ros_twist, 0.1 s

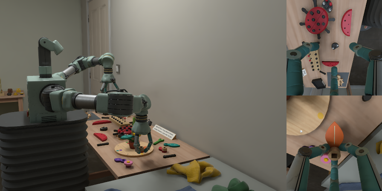R 431 -312 70, -1 0 -100, 10 -99 0, 24, tips 0 -20 146, 17 10 146, -17 11 146. L 426 201 266, 0 0 -100, -84 -55 0, 81, tips 0 48 147, 42 -24 146, -42 -24 147. Base. Camera -71 -1409 549, 42 89 -17, 91 -42 1

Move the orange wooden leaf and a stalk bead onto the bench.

right_twist: {linear: {x: -0.002, y: -0.004, z: -0.084}, angular: {x: -0.01, y: 0.00, z: 0.15}}
right_gripper: {position: 0.010}
right_thumb: {thumb_x: 0.000, thumb_y: 0.019, thumb_z: -0.005}
right_index: {index_x: -0.020, index_y: -0.011, index_z: -0.010}
right_middle: {middle_x: 0.000, middle_y: 0.000, middle_z: 0.000}
left_twist: {linear: {x: 0.000, y: 0.000, z: 0.000}, angular: {x: 0.00, y: 0.00, z: 0.00}}
left_gripper: {position: 0.081}
left_thumb: {thumb_x: 0.000, thumb_y: 0.000, thumb_z: 0.000}
left_index: {index_x: 0.000, index_y: 0.000, index_z: 0.000}
left_middle: {middle_x: 0.000, middle_y: 0.000, middle_z: 0.000}
cmd_vel: {linear: {x: 0.000, y: 0.000}, angular: {z: 0.00}}
